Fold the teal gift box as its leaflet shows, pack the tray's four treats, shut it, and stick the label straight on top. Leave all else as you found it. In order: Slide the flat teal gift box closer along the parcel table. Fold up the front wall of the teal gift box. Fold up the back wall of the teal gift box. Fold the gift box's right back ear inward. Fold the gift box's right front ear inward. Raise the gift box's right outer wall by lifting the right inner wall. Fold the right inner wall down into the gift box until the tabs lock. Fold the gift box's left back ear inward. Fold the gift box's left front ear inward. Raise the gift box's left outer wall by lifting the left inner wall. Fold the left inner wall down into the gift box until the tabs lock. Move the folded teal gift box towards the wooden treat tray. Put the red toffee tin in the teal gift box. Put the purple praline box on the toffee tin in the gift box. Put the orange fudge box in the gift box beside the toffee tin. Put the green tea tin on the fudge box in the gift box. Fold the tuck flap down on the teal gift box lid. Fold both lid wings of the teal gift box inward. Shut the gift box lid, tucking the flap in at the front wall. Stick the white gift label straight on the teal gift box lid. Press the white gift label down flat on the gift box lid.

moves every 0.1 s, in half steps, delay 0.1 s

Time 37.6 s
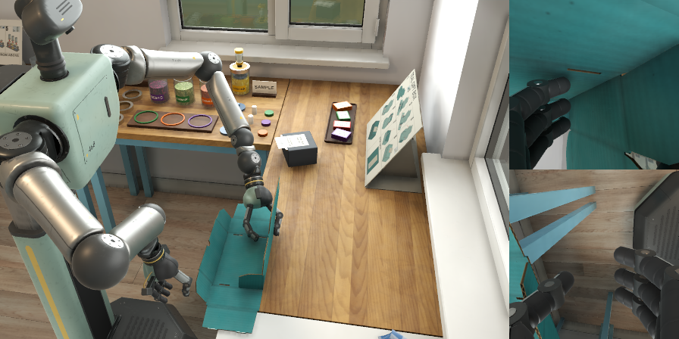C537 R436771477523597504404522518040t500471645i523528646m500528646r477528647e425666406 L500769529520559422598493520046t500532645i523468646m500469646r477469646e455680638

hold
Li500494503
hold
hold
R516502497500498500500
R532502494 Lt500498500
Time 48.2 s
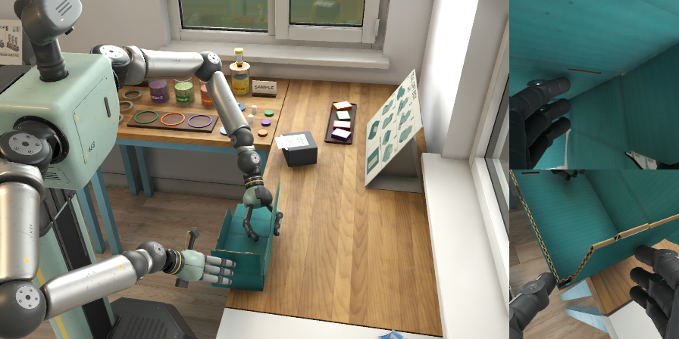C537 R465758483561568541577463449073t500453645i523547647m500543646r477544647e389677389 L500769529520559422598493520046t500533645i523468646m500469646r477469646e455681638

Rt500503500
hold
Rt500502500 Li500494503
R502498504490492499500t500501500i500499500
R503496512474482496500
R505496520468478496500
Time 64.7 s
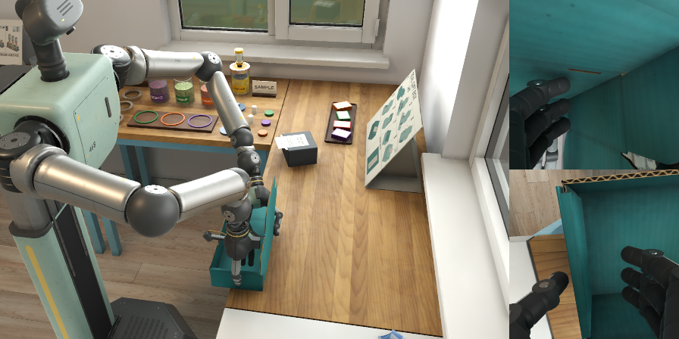C537 R481766487500600501516499599052t500465645i523534646m500534647r477535647e446660432 L500769529521559422598493520045t500532645i523468646m500469646r477469646e455681638

R500536502
R500530502 L492520501
R502526502 L494498500
R500520502 L497484510510506499500i500501500m500503500r500503500
R498516498498502500500 L504480530522518500500i500509498m500505500r500505500
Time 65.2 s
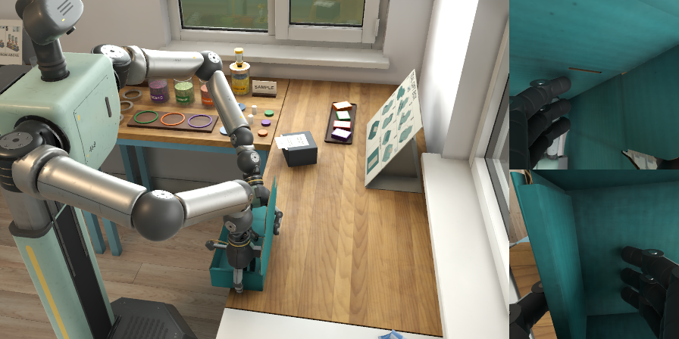C537 R482774489500600502515498599051t500464645i523534646m500533646r477533646e446664434 L500768529520560423598492519046t500533645i523463650m500469646r477469646e455678639

R498516496m500502501 L510486547533526506500i500511497
Rm500503501 L512494555537528511500i500508498m500504500r500504500
Ri500502501 L512498553537526517500t500487497i500508498m500505499r500505499
Rm500504501r500503501 L514500551540524521500t500475492i500512496m500510497r500511497
L509502537531518518500t500468488i500516495m500514496r500515496e542462441
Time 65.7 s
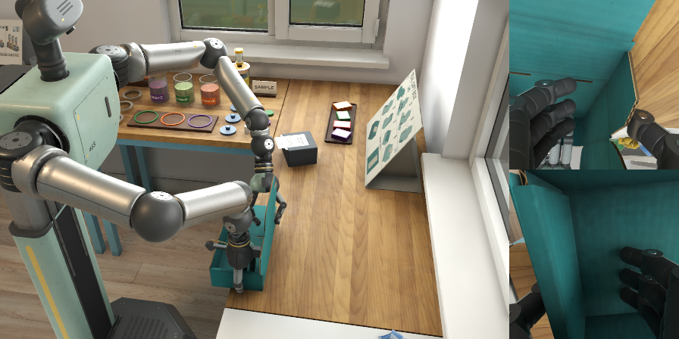C537 R482774489501600502516498599050t500464645i523533646m500532646r477533646e446665433 L502765541500579439600498497039t500532645i523475647m500475646r477475646e461667635

Ri500503502m500505502r500504502 L505500518t500479492i500510497m500509497r500509497
L498500504504502504500t500512506i500492503m500494503r500493503
Ri500503502m500505502 L498500500t500522509
Rm500506502 Lt500526509m500491503
Rm500506501r500504501 Lt500519504
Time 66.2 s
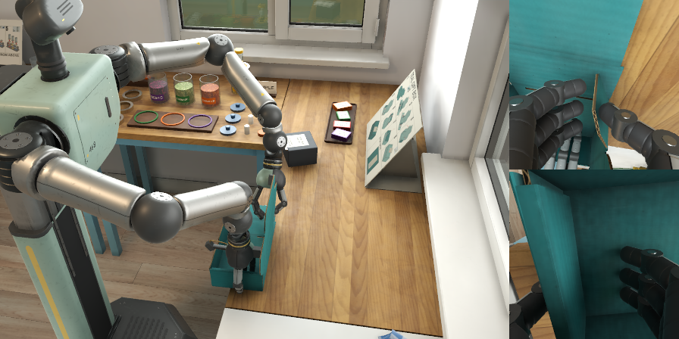C537 R482774489501600503516497599050t500464645i523533647m500533646r477533646e446665433 L503765547488587451599507489021t500519643i523480646m500480646r477479646e465662628

Ri500504501r500505501 Lt500504501
Rm500507501 Lt500496499
L502502498t500493498
Ri500504501m500507501
hold
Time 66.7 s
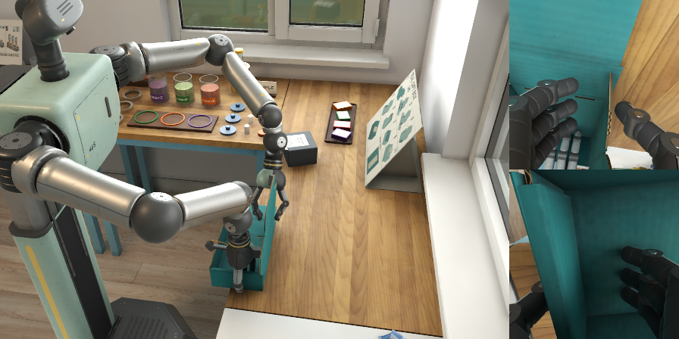C537 R482774489501600503516497599051t500464645i523534647m500533646r477534646e446665433 L503766546489587451599507489036t500529646i523476647m500476647r477476647e466662628

Rm500507501r500505502
hold
Rm500507501 L496500498
Rm500507501 L472500496506494496500
L443500494509486491500
Ri500504501 L434498481513480491500
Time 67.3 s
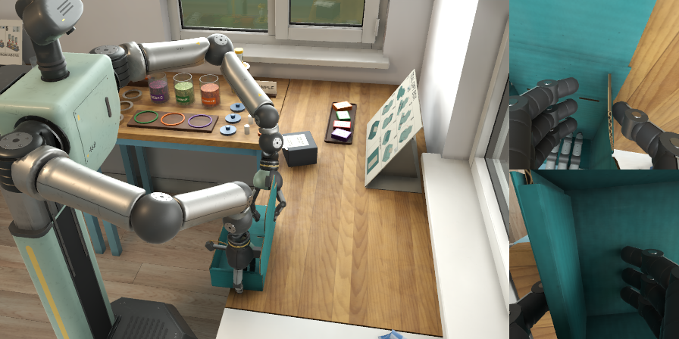C537 R482774489501600503515497599053t500464645i523534647m500535647r477534646e446664433 L497766546494589454600504494034t500527645i523476647m500476647r477476647e464662631

L437498465516478495500
Rm500505501r500506501 L452496445514474501500t500498500
L465496434513468507500e530504442
Rm500504501 L485500429504466500500e526508446
Ri500505501 L501502428495466486500t500498500e518516452
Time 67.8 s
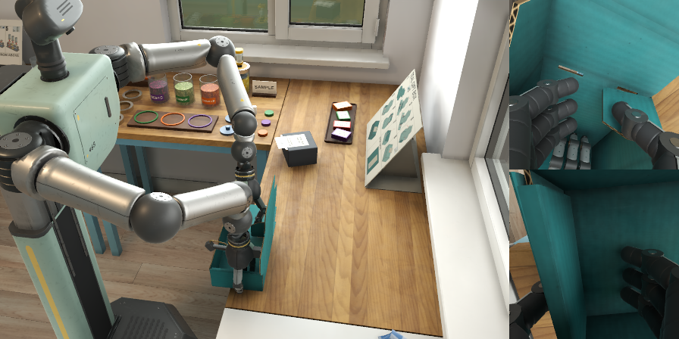C537 R482774489501600503516497599054t500464645i523534647m500536647r477534646e446665433 L487765532506593463598502521033t500527645i523476647m500476647r477476647e468663622

L515508435494464472500e515528455
Rr500506502 L528512442497468462500
Rm500503502 L527510458498478468500
Rm500502502 L520506478498488480500
L512502495499494490500
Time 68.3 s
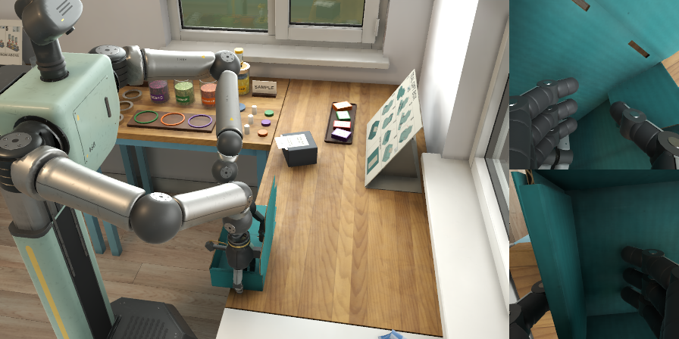C537 R482774488501600503516497599054t500464645i523535647m500536647r477534647e446665433 L492767519536587465588481544031t500525645i523476647m500476647r477476647e471669612

Rm500501501 L502500502500500498500
L487496517501510514500t500501500
Rr500507501 L473492536500518530500
Ri500503501m500501501 L472488550503526536500t500502500
L478490556505532534500
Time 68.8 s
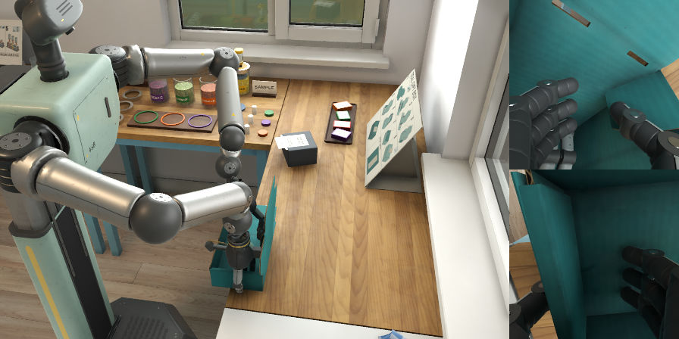C537 R482774489501600503516497599054t500464645i523535647m500536647r477534647e446665433 L489766523523590463592491537032t500525645i523476647m500476647r477476647e470668616

Rm500500501 L491494563506534524500
L501498570509532515500i500499500m500499500r500499500e490474529
Rr500508501 L518498583522506520500t500504500i500495500m500496500r500495500e502468502
L533496596536474529500t500506500i500493500m500493500r500493500e512468477
L526496600540452531500t500506500e510478479
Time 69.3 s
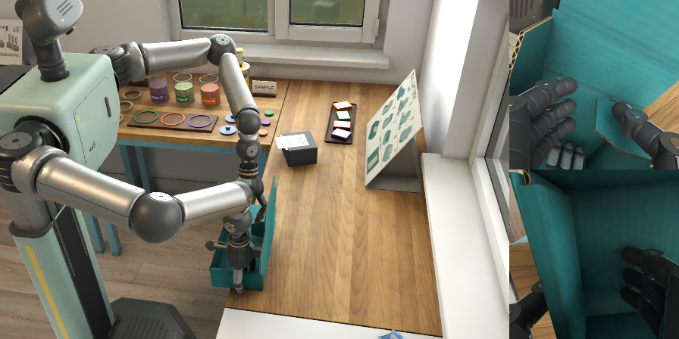C537 R482774489501600503516497599053t500464645i523534647m500535647r477534647e446665433 L489765543496596473597510521036t500528645i523474647m500474647r477473647e468660624

Rm500500501 L503494596536442527500e502488498
L460492587523432518500e479498546
L424492576509424507500e451506594
Ri500503500m500499500 L400506560502418502500
L397522538500414500500
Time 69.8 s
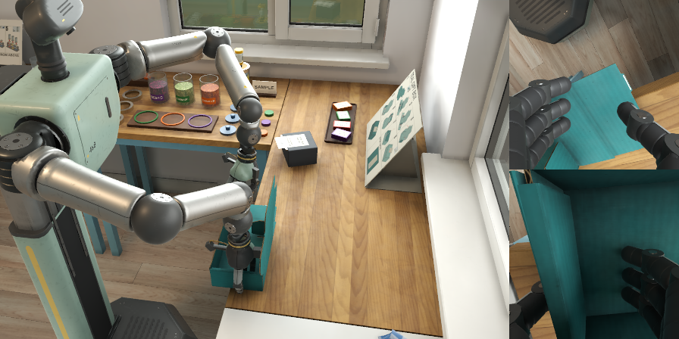C537 R482774489501600503516497599053t500464645i523535647m500535647r477535647e446665433 L480764567489599487564517575046t500533645i523469647m500469647r477469647e463658633

L409528495500422500500
L436520453500438502500
Ri500504501 L490510445502464502500
L541504459e533500457
Rm500499501 L562500465e531492460
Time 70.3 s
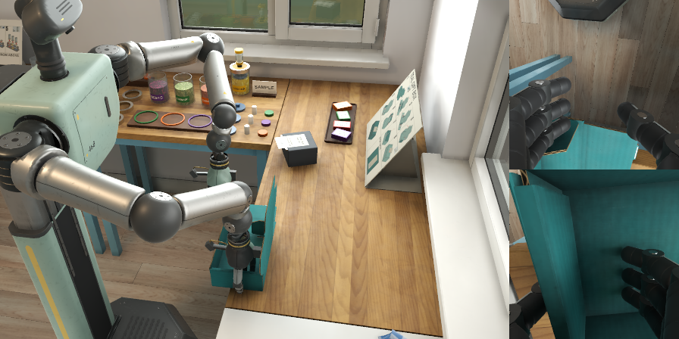C537 R482774489501600503516497599053t500464645i523534646m500535646r477535646e446665433 L466769561497599483516517597046t500533645i523469647m500469647r477469647e458665640

L563500463e531498454
L559500455r500500499e530502450
Rr500506502 L550498448e530500446
L525500438e530500442
Rm500498501 L503500430r500498500
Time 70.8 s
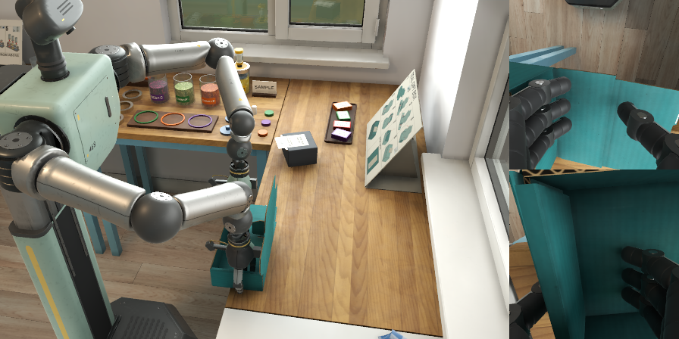C537 R482774489501600503516497599053t500464645i523534646m500535646r477535646e446665433 L481769550497599483516517597046t500533645i523470647m500469647r477470646e466665627

L490498425
L483500429i500495500
L484500451i500496500
Ri500504501 L488500479i500496500
L492500495
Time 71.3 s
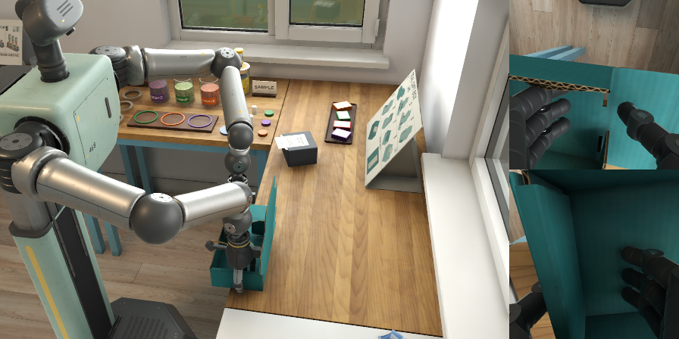C537 R482774489501600503516497599053t500464645i523534646m500535647r477535647e446665433 L479769534497599483516517597046t500533645i523470646m500469647r477469646e472667612

L494500504
L501500534
L507500572i500496501
L513500595e470484582
Ri500503501 L512498599498500498500e464482583
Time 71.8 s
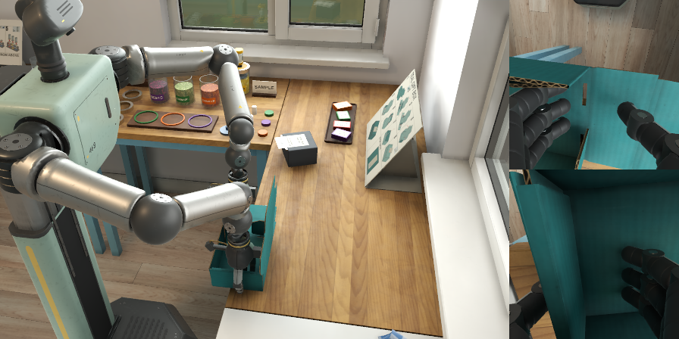C537 R482774489501600503516497599053t500464645i523535647m500535647r477535647e446665433 L480769543497599483516517597046t500533645i523466647m500469647r477469646e470666618

L495490599493500490500i500501500
Rr500506501 L471484598488502479500i500503500
Rr500506501 L455496594485502465500
L448516576483502455500
L452532554485502457500
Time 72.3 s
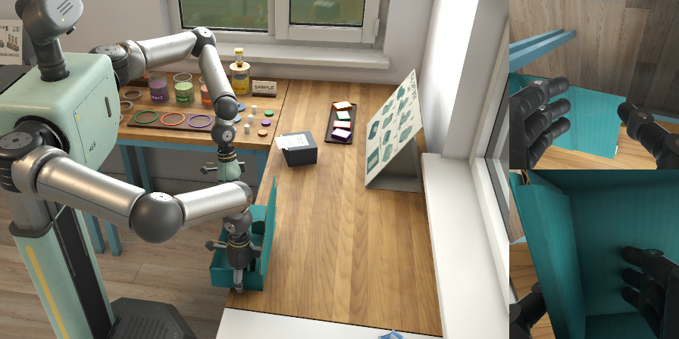C537 R482774489501600503516497599052t500464645i523534647m500535647r477535647e446665433 L473769571520594472522523595046t500533645i523468647m500469647r477469646e442665655

L462538531487502463500
Rr500506501 L467542521487502467500e421530540
L477534518492500473500e444528524
L489516513e471516510
hold
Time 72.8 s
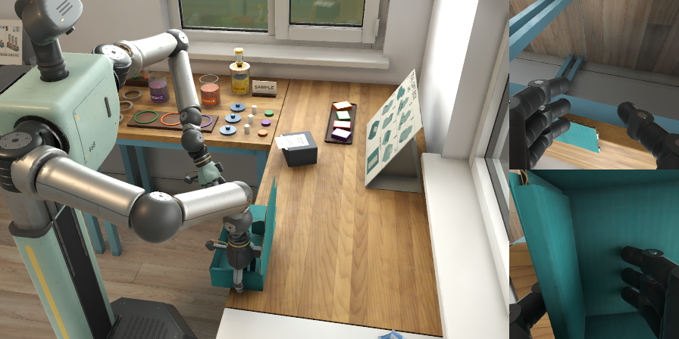C537 R482774489501600503516497599052t500464645i523534647m500534647r477535647e446665433 L466777577542584466529524593046t500533645i523468647m500469647r477469646e425671665

hold
L500502496
L502516496499500490500
Ri500504501 L508538493496498474500e503548488
L512556495495496464500
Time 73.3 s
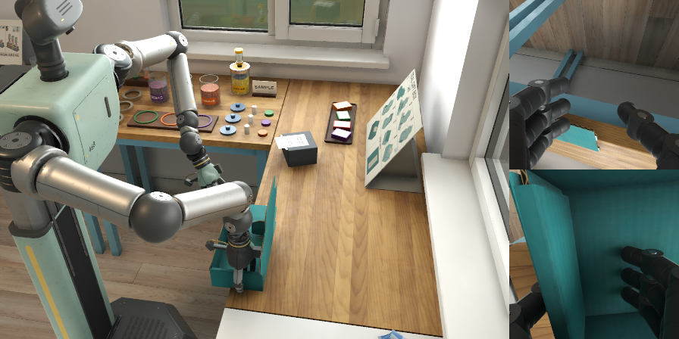C537 R482774489501600503516497599052t500464645i523534647m500534647r477534647e446665433 L467780576550579464531522593046t500533645i523468647m500469647r477469646e424676664

L512560497497496460500
L518548497499496464500
L528526494500496470500
L539506491500496476500
L543504489500496478500
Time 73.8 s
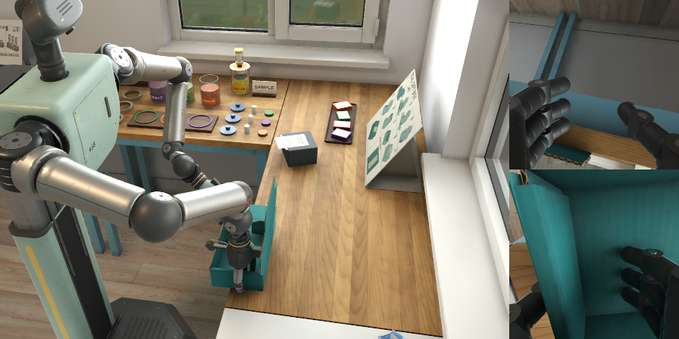C537 R482774489501600503516497599052t500464645i523534647m500534647r477534647e446665433 L473790576570562465533515593046t500533645i523468647m500469647r477469646e427692656

L536490493499496482500
Rm500498500 L520466502
L512448505496506500500
L510438499488520505500
L513436487479532510500r500501501
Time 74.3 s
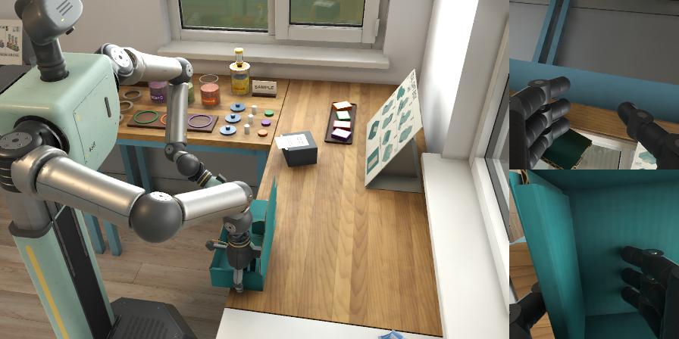C537 R482774489501600503516497599052t500464645i523534647m500534647r477534647e446665433 L480782576575555463536514592046t500533645i523468647m500469647r477468646e427693656

L516436477471542518500
L514444473472540522500
L510456473479528520500
Ri500505501 L508462471487520517500r500499500
L510464469491516515500
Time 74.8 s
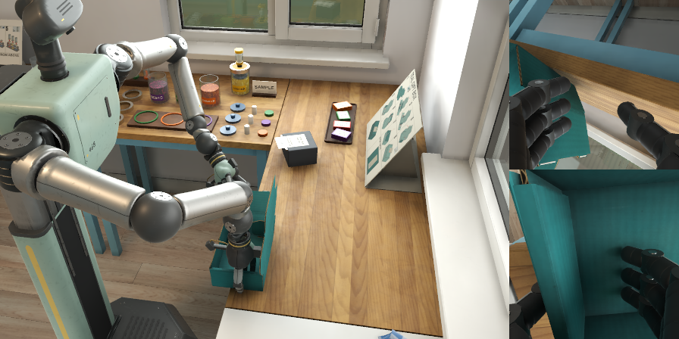C537 R482774489501600503516497599052t500464645i523534647m500534646r477534646e446665433 L483767568549552431557540571046t500533645i523468647m500469647r477470647e424674665

L508468471493510513500t500501500r500498499
L508470469495502508500e514488497
L506472467498498506500r500497500
L506472467500498506500r500497500
L504476468500498504500i500500499m500499500r500497500
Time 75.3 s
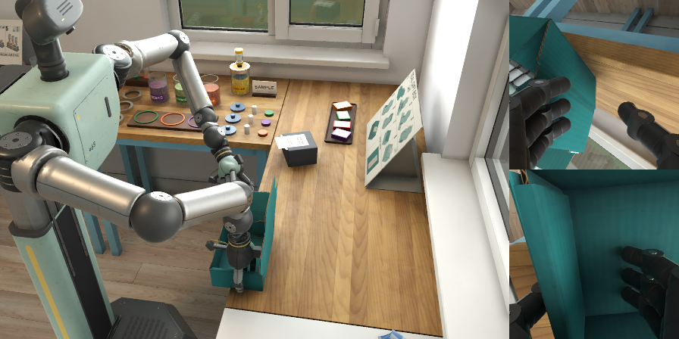C537 R482774489501600503516497599052t500464645i523534647m500534646r477534646e446665433 L485760561543553427556547568047t500533645i523468647m500469647r477469646e426671664

L501478466498496502500
L501480464496494502500
L501480464496494500500
L503482460494494500500i500499500r500498500
Rm500498501 L502482450490494503500r500499500
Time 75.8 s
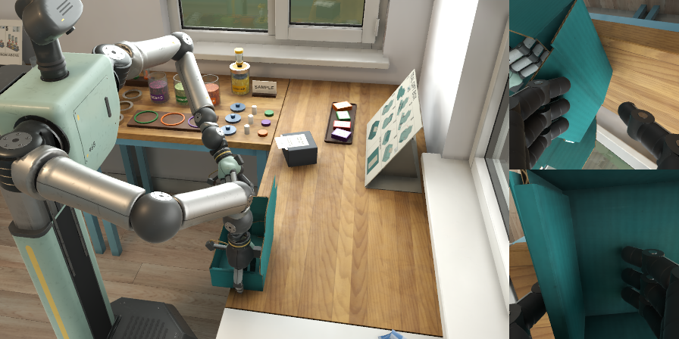C537 R482774489501600503516497599052t500464645i523534647m500535646r477535646e446665433 L486754551546551427552551569048t500533645i523469646m500468647r477467646e430673662

L501486456490494503500r500501501
L498494476i500498501r500501500
hold
Li500497501
hold
L501498492498498504500t500501500i500496501m500499500
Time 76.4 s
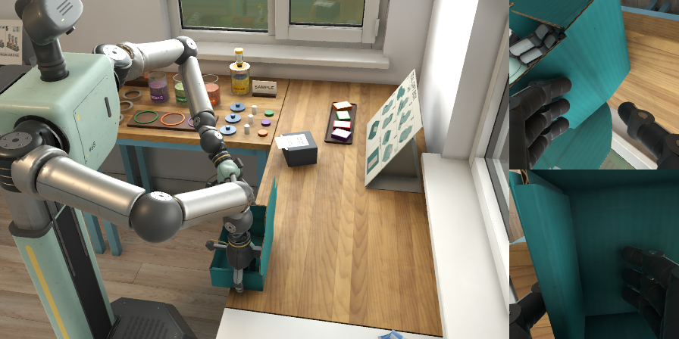C537 R482774489501600503516497599052t500464645i523534647m500535647r477535646e446665433 L486752546547549426550554568048t500533645i523469646m500468647r477467646e433675660

L503496482497494508500
L504496474497494512500i500495501
L502500470499494516500t500501500i500493501
L501504466502496520500t500496500i500501501m500504500r500503500
L497506460504498522500t500495500m500505500r500505500e538498473
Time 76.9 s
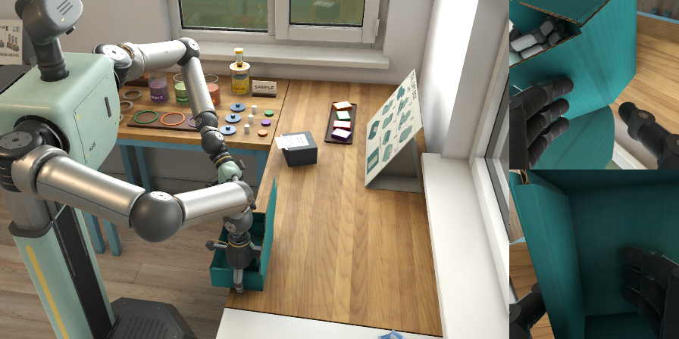C537 R482774489501600503516497599052t500464645i523534647m500534647r477534646e446665433 L487752542545551427542560568049t500534645i523471646m500467647r477467646e436676658

L497510464508498521500t500499500i500497501m500501500r500501500e542496469
L500518472514498523500i500494501
L502526480518498523500t500504500i500490501m500496500r500496500
L503528484518498523500t500504500i500491500m500496500
L501530486522498522500t500503500m500498500
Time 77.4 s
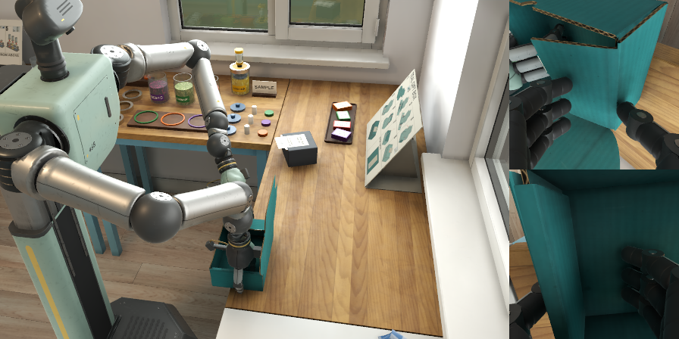C537 R482774489501600503516497599052t500464645i523534647m500535647r477535646e446665433 L487756534535565433529561574046t500532645i523469647m500469647r477469646e446675650

L501526488528500520500
L499522490531502518500t500497500i500501500m500501500r500501500
L499518492533502516500t500493499i500505500m500503500r500503500
Rr500505502 L499516492533502514500
L500514494535502511500i500505500e554476418
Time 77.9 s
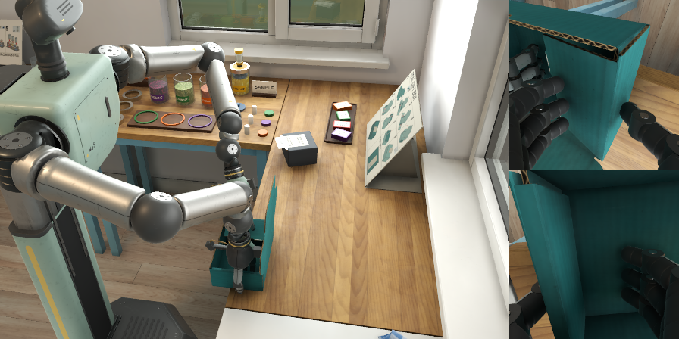C537 R482774489501600503516497599052t500464645i523534647m500535647r477535646e446665433 L487762532521584451519546587049t500534645i523463647m500468647r477468646e459672636

L500512494535500509500i500504500m500502500
L500510496535500509500t500495500i500505500m500503500r500502500
L498510498535500507500
L498510498535500505500t500496500r500503500
Rm500498500 L498510500532500504500t500496499i500504499m500504499
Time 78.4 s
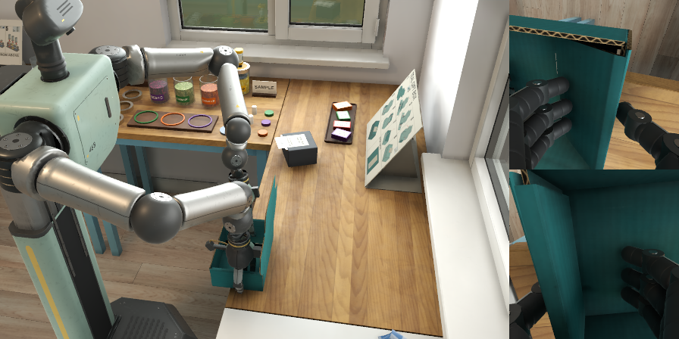C537 R482774489501600503516497599052t500464645i523535647m500534647r477534647e446665433 L487765532513598482516516597040t500529645i523468647m500471647r477471646e472666610

L500508500530500502500t500496499r500503499
Rr500505501 L500514500532500502500i500503500m500504500r500503500
L500522498536498501500t500497500m500503500e511484383
L500520498532496500500t500497500i500502500m500503500e505476387
Ri500504501 L502510500522498496500t500497500i500502500m500503500r500502500e500482424
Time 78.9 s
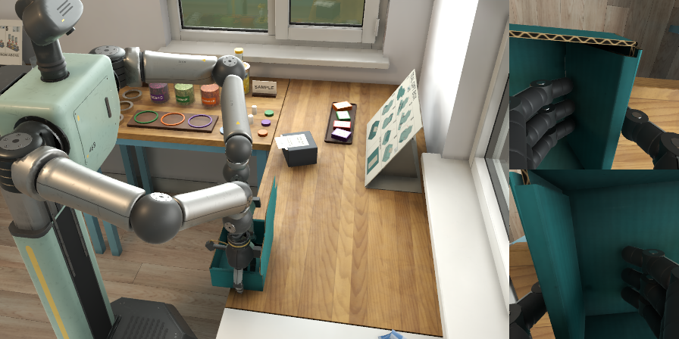C537 R482774489501600503516497599052t500464645i523535647m500535647r477535647e446665433 L487769533510599509515490598034t500526644i523471646m500474646r477474646e476664590

Rr500505501 L502504504512500497500t500496500i500503500m500503500r500502500e497492466
Lt500495499i500503500m500503500r500503500
Ri500503501 L500500504496500500500t500494499i500504500m500504500r500504500
Ri500502501m500497500 L501500508488500503500t500493498i500504499m500506499r500505499
Rr500504501 L501496510482502503500t500493498i500504499m500506498r500506498
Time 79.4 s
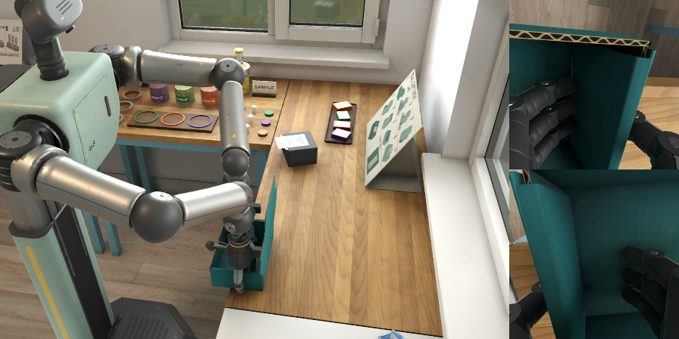C537 R482774489501600503516497599053t500464645i523535647m500535646r477535647e446664433 L487770533512598518514480597030t500523644i523475646m500476646r477476646e476661581

L501494510478502504500t500492498i500505499m500507498r500506498
Rm500497500 L501494510476502504500m500507499r500506499
L501496510474502504500t500493498i500505499m500507499r500506499
L503496508472502504500t500493498i500505499m500508498r500507498
Ri500502501 L502494506472502506500t500492498i500506499m500509498r500508498
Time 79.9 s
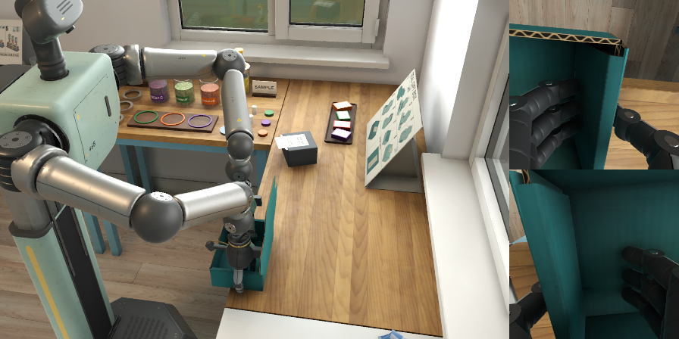C537 R482774489501600503516497599053t500464645i523535647m500535646r477535646e446664433 L488769535509600498516500599021t500518643i523478646m500479646r477480646e475661599

Rm500496501 L500496506478502504500t500491498i500506499m500509498r500508498
Lt500490497i500506499r500508498
Ri500502501 L500498502t500489496i500507498m500510497r500509497
Lt500489496i500508498m500511497r500510497
Lt500488495m500512496r500510497
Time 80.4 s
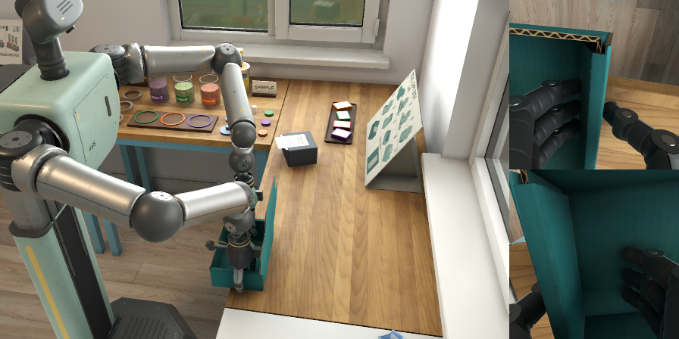C537 R482774489501600503516497599052t500464645i523535647m500534647r477534646e446664433 L488768535506598483517515597017t500516643i523480646m500481646r477482646e472663611

L500498500504500500500t500494498i500504499m500506499r500505499
Ri500502501 L500500496514498499500t500499500i500499500m500499500r500499500
L499502492522498496500t500501500e517488431
L497504490526498496500i500499500m500499500r500499500
L497506488528498496500t500499499r500501500
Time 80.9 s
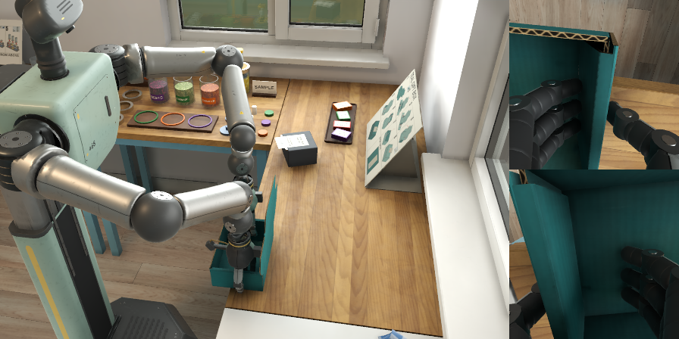C537 R482774489501600503516497599052t500464645i523534647m500534647r477535646e446664433 L488768535507599492517507598020t500518644i523480646m500480647r477481646e474662604

Rm500498501r500504502 L497506488530498496500r500500499
L497506488528498496500t500498499i500499500r500499500
L497506490522498496500t500497499r500499500
Rm500498500r500504501 L497506492514498497500t500495499
Lt500494498m500500499
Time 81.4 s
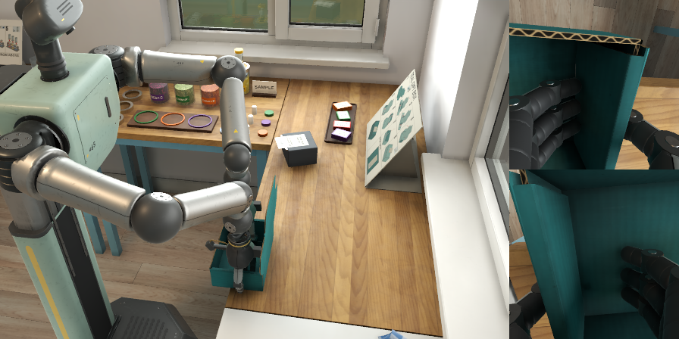C537 R482774489501600503516497599052t500464645i523534647m500534647r477535647e446665433 L488769533511598516514482597024t500522645i523479646m500480647r477480646e476661583

L498504496502500500500t500493498
Rm500499500 Lt500492498
Ri500503500 Lt500499500i500502501m500499501r500498501
Lt500501500i500504501
Rr500503501 Lt500495499i500501500m500501500r500501500
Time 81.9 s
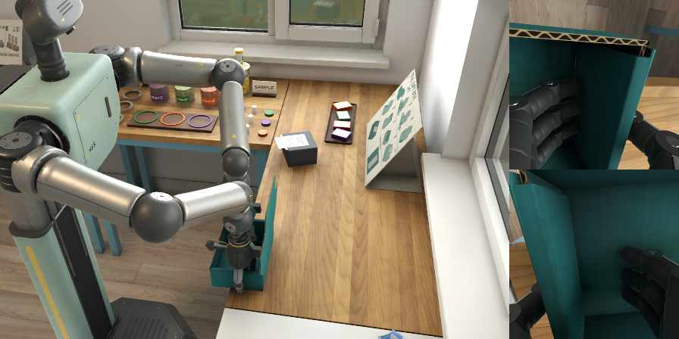C537 R482774489501600503516497599052t500464645i523534647m500534647r477535647e446665433 L488770533512597520514479597025t500522645i523478646m500479646r477479646e476662580

Lt500481493i500507497m500509497r500508497
Lt500470486i500512495m500515495r500515495
Ri500502501 Lt500468484i500514495m500515495r500515495
Lt500469484i500514495
Lm500513496
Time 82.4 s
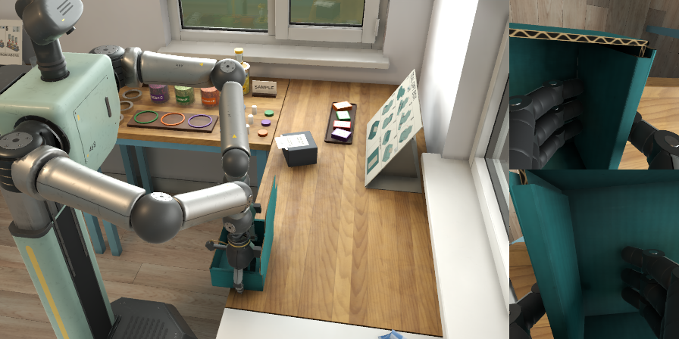C537 R482774489501600503516497599052t500464645i523534646m500534646r477535646e446665433 L488770534512597520514479597019t500519644i523483645m500483645r477483645e476662580

Lt500473486i500510497m500511496r500511496
Rm500501501 Lt500475487i500508498m500509497r500510497
hold
Ri500505501m500502501 L497498490494502500500
L498498498486502503500
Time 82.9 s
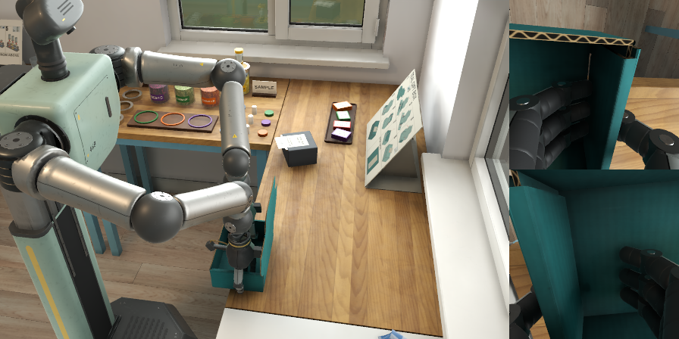C537 R482774489501600503516497599051t500463645i523533646m500532646r477533646e446665433 L488770534512597520513478597005t500512642i523490643m500490644r477490644e476662581

Ri500506502r500505502 L500498500486502503500m500508497
Rm500503502 Lt500476487i500508497m500510496r500510496
Li500510497m500511496r500512496
Rm500503501 L498498494498500500500i500510496
Ri500506501m500503501
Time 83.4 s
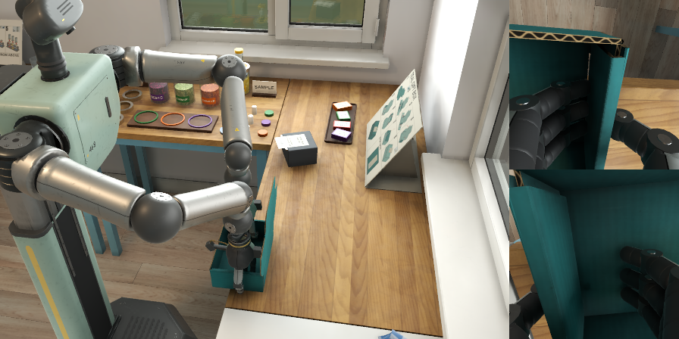C537 R482774489501600503516497599052t500463645i523533647m500533647r477534647e446664433 L488770535511599513515485598004t500511642i523489644m500489644r477489644e476661587

hold
Lt500488495i500505499m500506498r500506498
Rm500504501r500505501 Lt500501500i500500501m500501500r500501500
Ri500506501 Li500499500m500499500r500499500
hold
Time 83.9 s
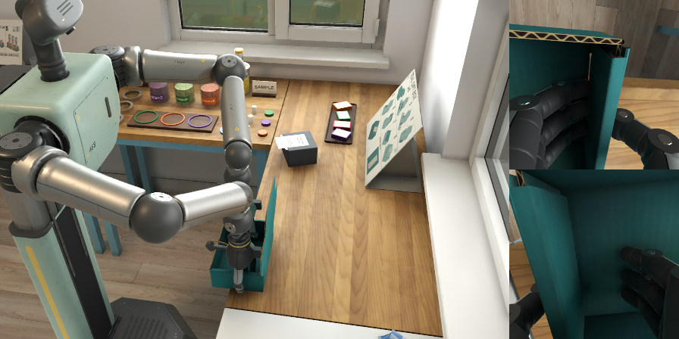C537 R482774488501600503516497599052t500463645i523534647m500534647r477535647e446664433 L488770535511599512515486598007t500513643i523489645m500489645r477489645e476661588

Ri500506501 Lt500499499i500499499m500498499r500499499
Rr500504501 Lt500499499i500498500m500498500r500498500
Ri500506501 Lt500499499
hold
Rm500504501
Ri500507501 L500500500
L500484500496500502500
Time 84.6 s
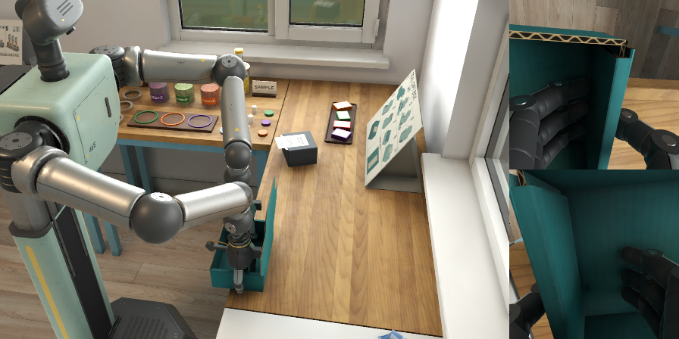C537 R482774488501600503516497599053t500463645i523534647m500534647r477535647e446664433 L488770534511599512515486598011t500515643i523487645m500486645r477486645e476661588

L498456502491500509500t500497499
Rm500505501 L496434502485500513500t500497498
L496428502483500515500t500496498e496460554
Rr500503501 L501446508487502511500t500504502i500499502m500499502r500499502
L505472518t500500501i500498501m500499501r500499501
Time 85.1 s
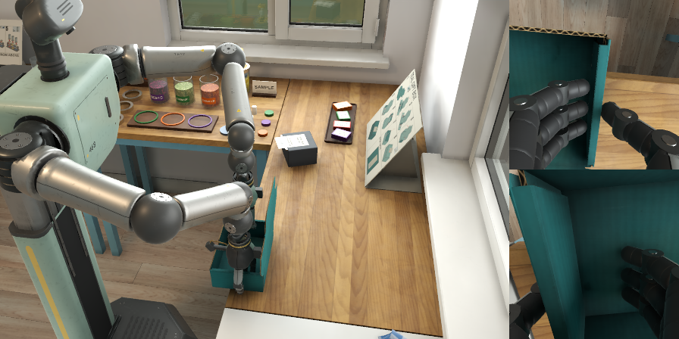C537 R482774488501600503516497599053t500463645i523534647m500534647r477535647e446664433 L487758534502600503516497599011t500515642i523486645m500486645r477486645e475655598

Rm500505501 L504500520t500499501i500500501m500501500r500501500
Rm500505501 L503514510500498502500t500502501i500500501m500500501r500500501
Rm500505501 L500522502t500502501m500500501r500501500
Rm500505501 L500522498t500495498i500504499m500504499r500504499
Rm500505501r500502501 L498526500t500497499i500502499m500502499r500502500
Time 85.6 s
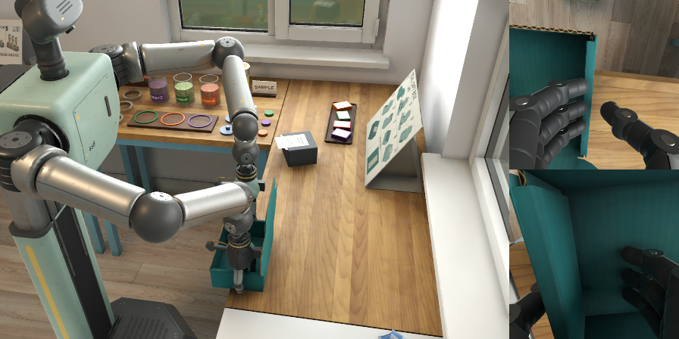C537 R482774488501600503516497599053t500463645i523535647m500534647r477535647e446664433 L488757537500600500516500599013t500516644i523485647m500486647r477487646e475654602

Rm500505501 L498532502m500502499
Rm500504500 L500532506
hold
Rr500501500
Ri500505501
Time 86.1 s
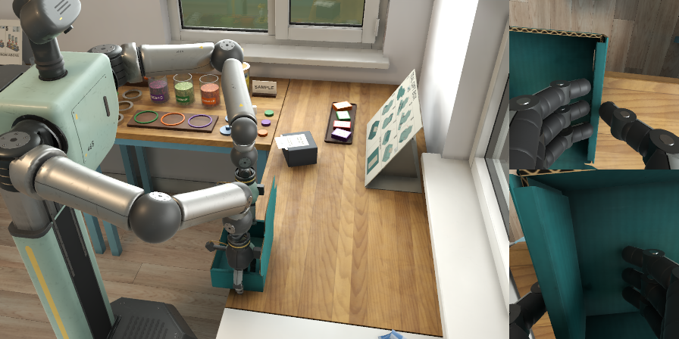C537 R482774488501600503516497599055t500463645i523535647m500536647r477536647e446664433 L487759535502600499517501599008t500514643i523487646m500488646r477493641e475656601

Rr500500501 L501524514
Rm500501501
Lt500498500i500501500m500501500
R492488501m500501501 L498504504502500500500t500499501i500501500
R488440503m500501501 L498504500502500496500t500501501i500501500m500501500r500501500
